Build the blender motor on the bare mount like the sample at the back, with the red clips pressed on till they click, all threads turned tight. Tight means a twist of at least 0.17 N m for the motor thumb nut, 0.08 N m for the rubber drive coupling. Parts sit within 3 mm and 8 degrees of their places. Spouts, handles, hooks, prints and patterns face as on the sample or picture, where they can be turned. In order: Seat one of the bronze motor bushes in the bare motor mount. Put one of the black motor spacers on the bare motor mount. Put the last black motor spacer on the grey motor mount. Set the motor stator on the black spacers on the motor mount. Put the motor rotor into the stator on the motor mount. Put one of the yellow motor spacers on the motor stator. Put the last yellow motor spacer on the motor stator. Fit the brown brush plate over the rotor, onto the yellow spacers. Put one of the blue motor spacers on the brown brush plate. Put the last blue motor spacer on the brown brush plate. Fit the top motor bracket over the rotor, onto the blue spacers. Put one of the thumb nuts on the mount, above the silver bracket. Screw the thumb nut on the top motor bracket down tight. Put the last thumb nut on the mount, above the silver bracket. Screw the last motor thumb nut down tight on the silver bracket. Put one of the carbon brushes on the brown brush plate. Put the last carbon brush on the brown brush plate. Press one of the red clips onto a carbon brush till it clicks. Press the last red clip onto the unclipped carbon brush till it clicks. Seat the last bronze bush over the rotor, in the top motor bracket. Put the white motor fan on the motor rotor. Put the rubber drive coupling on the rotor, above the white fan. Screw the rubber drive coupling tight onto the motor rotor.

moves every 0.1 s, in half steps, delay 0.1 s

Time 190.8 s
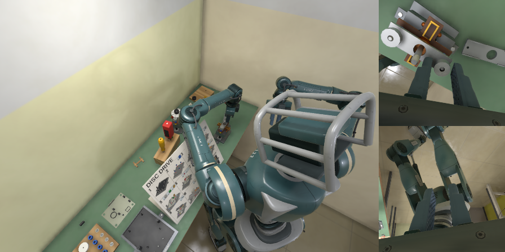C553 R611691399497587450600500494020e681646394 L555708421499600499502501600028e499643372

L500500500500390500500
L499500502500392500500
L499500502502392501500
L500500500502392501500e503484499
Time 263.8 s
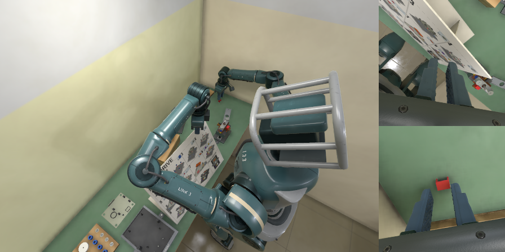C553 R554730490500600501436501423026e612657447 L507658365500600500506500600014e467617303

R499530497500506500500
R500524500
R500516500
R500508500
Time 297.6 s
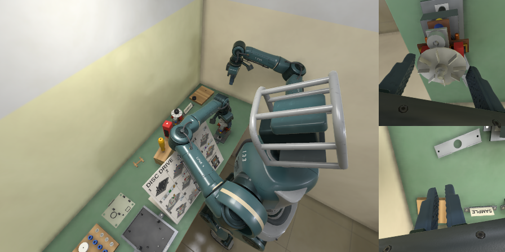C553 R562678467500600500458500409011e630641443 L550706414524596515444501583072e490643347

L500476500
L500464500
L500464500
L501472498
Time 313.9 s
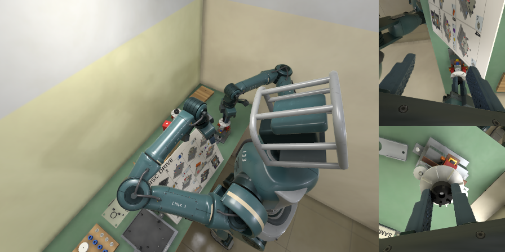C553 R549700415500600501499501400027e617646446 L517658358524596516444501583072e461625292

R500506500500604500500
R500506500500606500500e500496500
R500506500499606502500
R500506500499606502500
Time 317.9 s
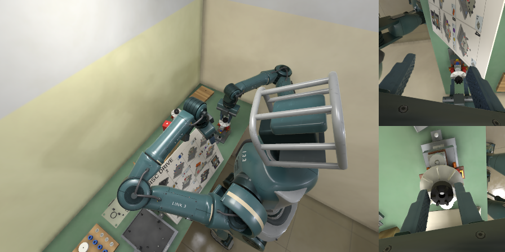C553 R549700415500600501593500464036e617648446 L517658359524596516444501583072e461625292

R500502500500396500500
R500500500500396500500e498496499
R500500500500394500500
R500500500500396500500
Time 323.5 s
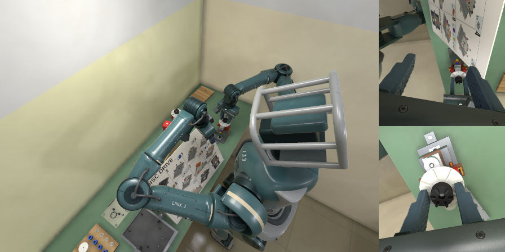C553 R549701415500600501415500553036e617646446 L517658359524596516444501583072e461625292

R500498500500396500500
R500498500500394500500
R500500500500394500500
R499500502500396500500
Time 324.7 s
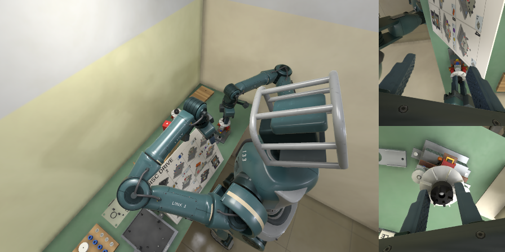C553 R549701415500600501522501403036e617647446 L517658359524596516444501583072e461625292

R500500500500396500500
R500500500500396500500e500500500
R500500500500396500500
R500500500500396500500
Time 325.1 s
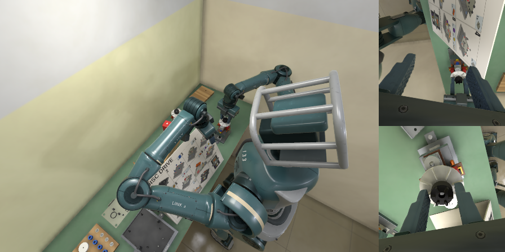C553 R549701415500600501585500447036e617648446 L517658358524596516444501583072e461625292

R500500500500396500500
R500500500500396500500e504496500
R500500500500396500500
R500500500500396500500
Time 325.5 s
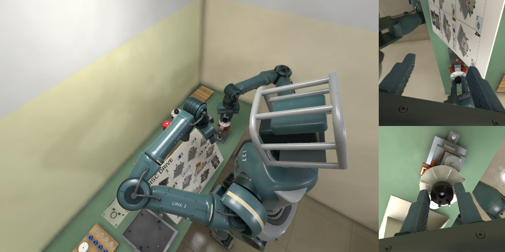C553 R549701415500600501598500522036e617648446 L517658359524596516444501583072e461625292

R500500500500394500500
R500500500500394500500
R500500500500396500500e500498500
R500500500500396500500
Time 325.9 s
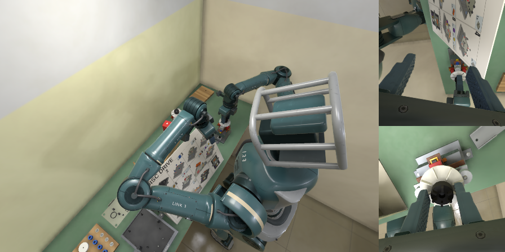C553 R549701415500600500553500585036e617649446 L517658359524596516444501583072e461625292

R500500500500404500500
R500502500501440498500
R500500500500478500500
R500500500
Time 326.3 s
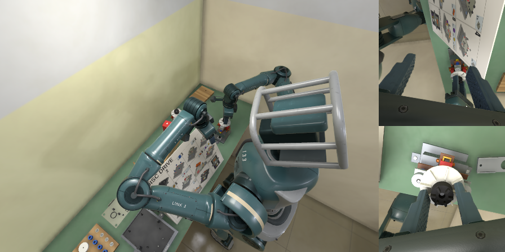C553 R549701415500600500509500600036e617649446 L517658359524596516444501583072e461625292

hold
R500500500500500500464
hold
hold
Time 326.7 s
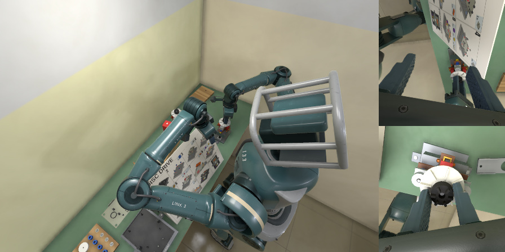C553 R549701415500600500509500600027e617650446 L517658359524596516444501583072e461625292

hold
R500500500500508500500
R500502500500544500500
R500504500500584500500
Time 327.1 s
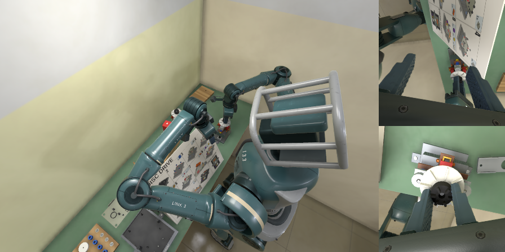C553 R549701415500600500523500597026e617650446 L517658359524596516444501583072e461625292

R500506500500600500500e498496499
R500506500500604500500
R500508500500604500500
R500508500500604500500
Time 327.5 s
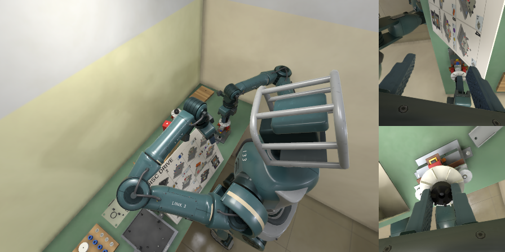C553 R549701415500600501584500555026e617649446 L517658358524596516444500583072e461624292

R500508500500606500500e498496499
R500508500500606500500e498494499
R500508500498606499500e500498500
R500506500497604501500e503500499
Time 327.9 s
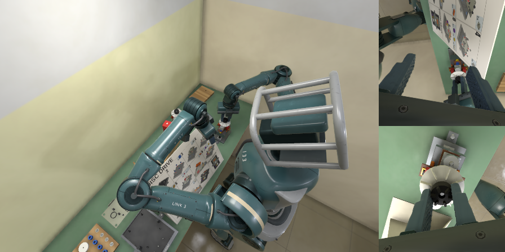C553 R549701415500600501598500479026e617648446 L517658358524596516444501583072e461625292

R500506500500604500500
R500506500500604500500
R500506500499604502500
R500506500499606502500
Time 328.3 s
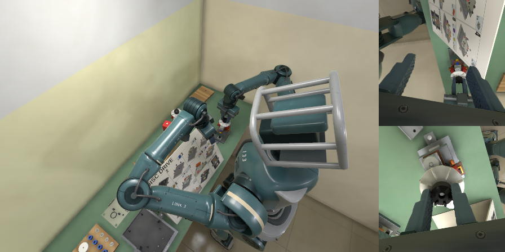C553 R549701415500600501555501416026e617648446 L517658358524596516444501583072e461625292

R500506500499606502500e501494498
R500506500500604500500
R500506500499604502500
R500506500499604502500
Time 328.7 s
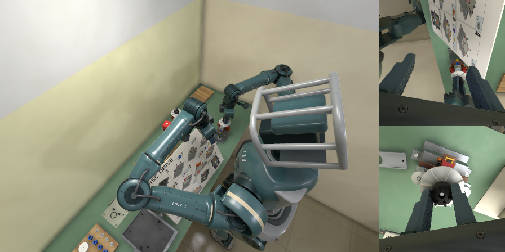C553 R549701415500600501479501402027e617647446 L517658358524596516444501583072e461625292

R500506500499606502500
R500506500500606500500e500494500
R500506500500604500500
R500506500499604502500
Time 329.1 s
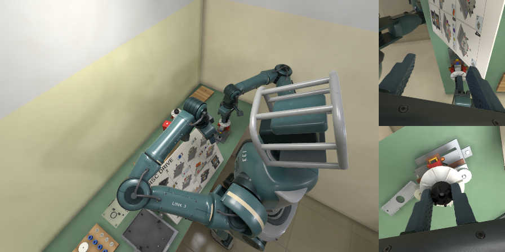C553 R549701415500600501416501445026e617646446 L517658358524596516444500583072e461625292

R500506500499606502500
R500506500500606500500
R500506500500604500500e500498500
R500506500499604502500
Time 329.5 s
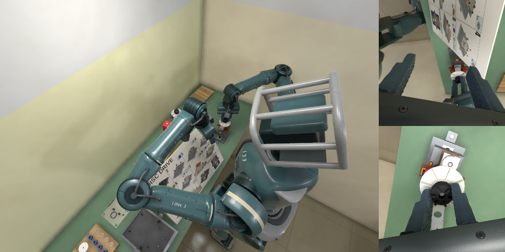C553 R549701415501600501402500521026e617646446 L517658358524596516444501583072e461625292

R500506500499604502500
R500506500500598500500e498496499
R500506500500562500500
hold
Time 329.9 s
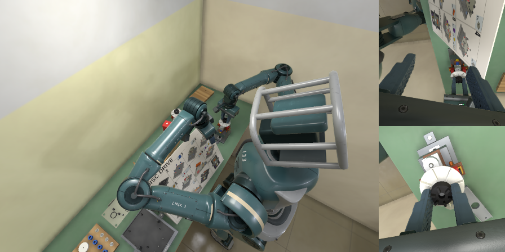C553 R549701415501600501435500576026e617645446 L517658358524596516444501583072e461625292

hold
hold
R500506500500500500510
R500506500500500500509
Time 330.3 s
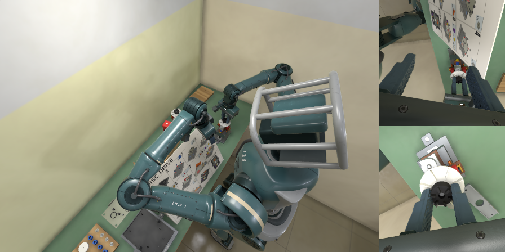C553 R549701415501600501436500577031e617646446 L517658358524596516444501583072e461625292

hold
hold
R500498500501478503500
R499498502500436500500
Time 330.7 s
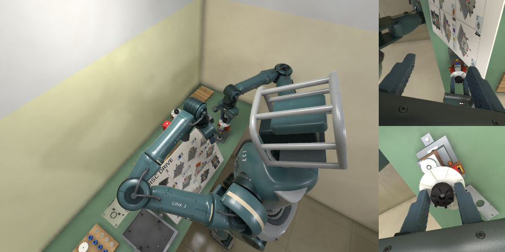C553 R549702415500600501431499573035e617646446 L517658359524596516444501583072e461625292

R500498500500406500500
R500498500500396500500
R502498501500396500500e503498499
R500498500500396500500
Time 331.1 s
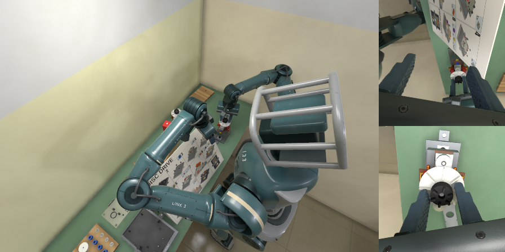C553 R549701415500600501400500497035e617646446 L517658359524596516444501583072e461625292

R500498500500396500500
R500500500500396500500
R500502500500396500500e500500500
R500500500502396501500
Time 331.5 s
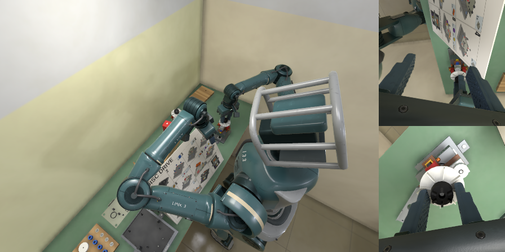C553 R549701415500600501424501435035e617647446 L517658359524596516444501583072e461625292

R500500500502396501500
R500500500500394500500
R500500500500394500500e498500499
R500500500500396500500
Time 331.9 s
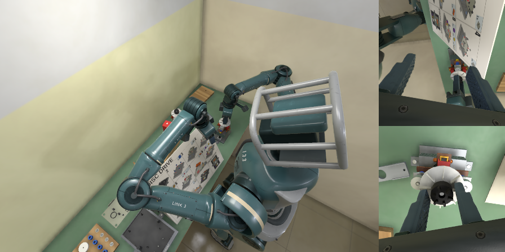C553 R549701415500600501493501400035e617648446 L517658359524596516444501583072e461625292

R500500500500396500500
R500500500500396500500
R500500500500396500500e498498499
R500500500500396500500
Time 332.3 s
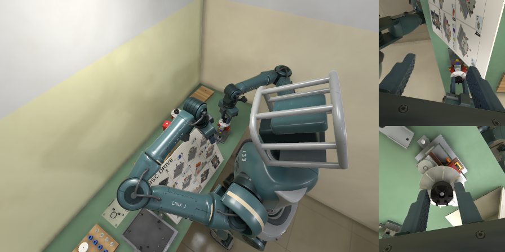C553 R549701415500600501566501425035e618648446 L517658359524596516444501583072e461625292

R500500500500396500500
R500500500500396500500
R500500500500396500500
R500500500500396500500e498496499
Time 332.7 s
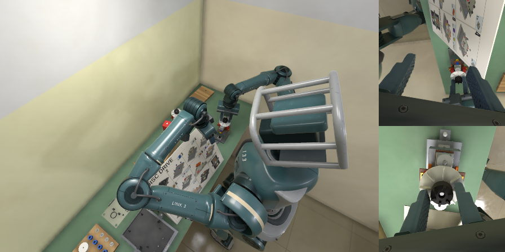C553 R549701415500600500600500493035e618649446 L517658359524596516444501583072e461625292

R500500500500396500500
R500500500500396500500
R500500500500396500500
R500500500502396501500
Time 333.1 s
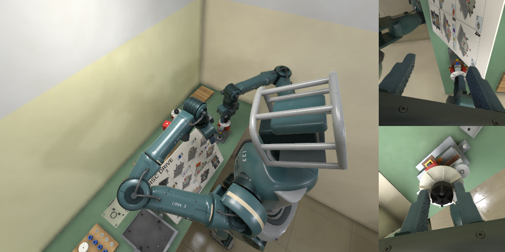C553 R549701415500600500576500566035e617649446 L517658359524596516444501583072e461625292

R500500500502396501500e498496499
R500500500501396498500
R500500500501418498500
R500502500500460500500
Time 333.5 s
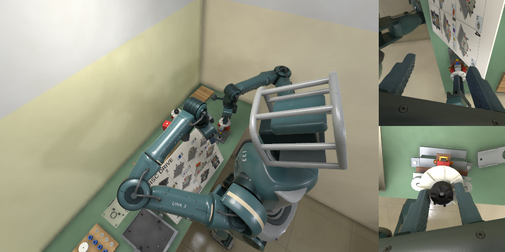C553 R549701415501600501514499599035e617649446 L517658358524596516444501583072e461625292

hold
hold
R500500500500500500464
hold
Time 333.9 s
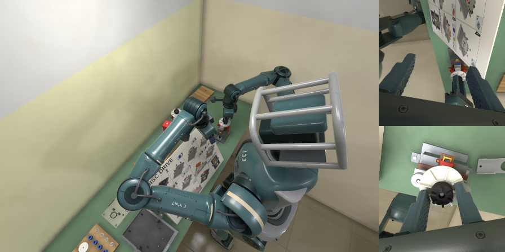C553 R549701415500600501509499600031e617650446 L517658359524596516444501583072e461625292

hold
hold
R500500500500508500500
R500502500500544500500
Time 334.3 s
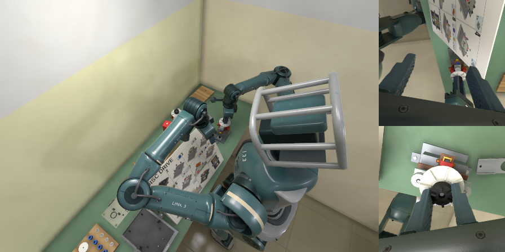C553 R549701415500600501511499599026e617650446 L517658359524596516444501583072e461625292

R500502500500582500500
R500504500500600500500
R500506500500604500500e500498500
R500506500500604500500
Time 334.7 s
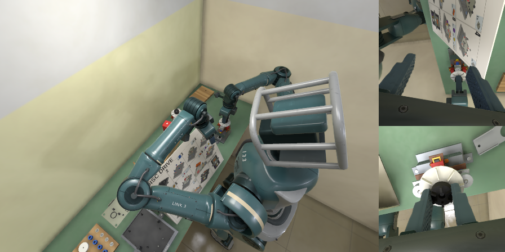C553 R549701415500600501572499570026e617650446 L517658358524596516444501583072e461625292

R500506500500606500500
R500506500500606500500e500496500
R500506500499604502500
R500506500499602502500
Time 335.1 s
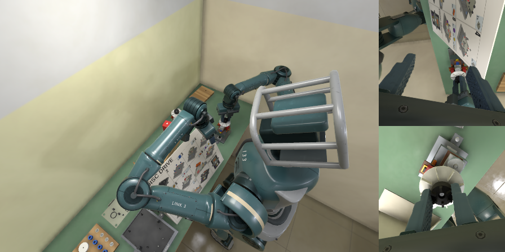C553 R549701415500600501600500498026e617649446 L517658358524596516444500583072e461624292

R500506500500604500500
R500506500500604500500e498496499
R500506500499604502500
R500506500499604502500
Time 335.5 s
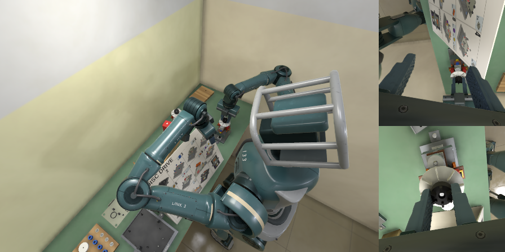C553 R549701415500600501570500428026e617648446 L517658358524596516444501583072e461625292

R500506500500604500500
R500506500500604500500
R500506500500606500500e504494500
R500506500500606500500
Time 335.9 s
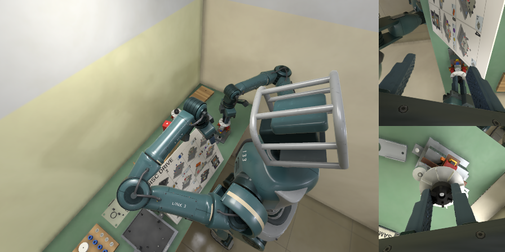C553 R549701415500600501498501400026e617648446 L517658358524596516444501583072e461625292

R500506500500604500500
R500506500500604500500
R500506500500604500500
R500506500500604500500e500496500
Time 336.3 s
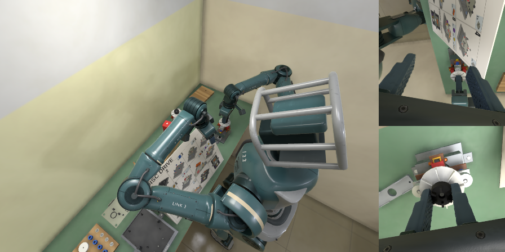C553 R549701415500600501428501431026e617648446 L517658358524596516444500583072e461625292

R500506500500604500500
R500506500500604500500
R500506500500604500500
R500506500500604500500
